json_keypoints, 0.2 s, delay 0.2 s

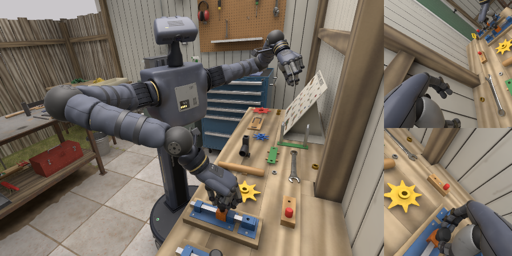R 563 -235 83, -1 0 -100, 79 61 -1, 22, tips 14 27 124, 25 64 126, 6 63 125, -10 43 56, -22 42 51. L 461 280 302, 38 6 -92, -66 72 -23, 47, tips 15 -16 124, 24 -78 126, 7 -78 125, -10 -40 66, -21 -39 59. Base. Camera 850 -530 508, -73 54 -42, 62 78 -8
{"right": {"points": [564.0, -234.8, 203.0, 546.2, -248.1, 83.3, 579.4, -222.5, 82.8], "thumb": [14.2, 26.6, 124.5], "index": [24.7, 63.9, 125.9], "middle": [6.2, 63.1, 124.7], "ring": [-10.0, 42.8, 55.7], "little": [-21.9, 41.8, 51.1]}, "left": {"points": [415.4, 273.0, 412.9, 438.9, 303.7, 294.4, 483.2, 255.7, 309.8], "thumb": [15.0, -15.8, 124.5], "index": [23.6, -77.8, 125.6], "middle": [6.8, -78.2, 125.1], "ring": [-9.7, -40.4, 66.2], "little": [-21.1, -39.3, 59.2]}, "base": [0.0, 0.0, 0.000]}

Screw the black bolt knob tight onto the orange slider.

{"right": {"points": [566.1, -234.4, 202.5, 551.1, -236.2, 82.7, 578.3, -233.8, 82.4], "thumb": [18.4, 51.4, 116.5], "index": [21.5, 50.0, 122.0], "middle": [5.2, 54.2, 120.8], "ring": [-9.9, 43.5, 55.4], "little": [-21.5, 41.5, 51.2]}, "left": {"points": [415.9, 273.5, 412.8, 439.2, 304.3, 294.2, 483.9, 255.9, 309.8], "thumb": [14.9, -16.0, 124.5], "index": [23.5, -77.8, 125.2], "ring": [-9.8, -40.3, 65.5], "little": [-20.9, -39.4, 59.3]}, "base": [-0.1, 0.0, 0.000]}
